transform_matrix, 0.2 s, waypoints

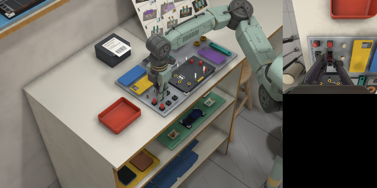R 625 183 899, 0 0 -100, 100 -1 0, 13. Base. Camera -127 984 2080, 50 -46 -73, -72 -69 -5
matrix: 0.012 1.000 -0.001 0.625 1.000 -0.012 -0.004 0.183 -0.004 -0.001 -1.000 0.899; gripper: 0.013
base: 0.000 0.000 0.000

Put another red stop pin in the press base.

matrix: 0.014 1.000 0.000 0.628 1.000 -0.014 -0.005 0.171 -0.005 0.000 -1.000 0.914; gripper: 0.010
